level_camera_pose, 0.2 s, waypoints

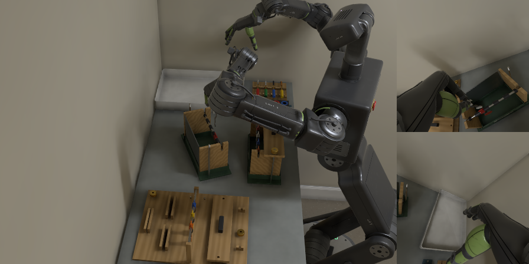R 163 1061 1702, 0 100 0, -92 0 39, 96, tips 15 -12 123, 21 106 124, 4 106 125, -13 107 122, -28 104 102. L 48 1131 1400, -1 100 0, 96 1 27, 0, tips 15 -37 124, 17 -50 125, 6 -44 69, -10 -41 61, -21 -40 55. Base. Camera 1390, -1 67 74, 100 1 0
R541765675500600500408500539096t500500500i500500500m500500500r500500500l500500500 L512783600499600500596501527000t500500500i500500500m500500500r500500500l500500500 B500500500

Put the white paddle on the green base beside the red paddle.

L517790607500600500596500530000t501494498i500501499l501500501
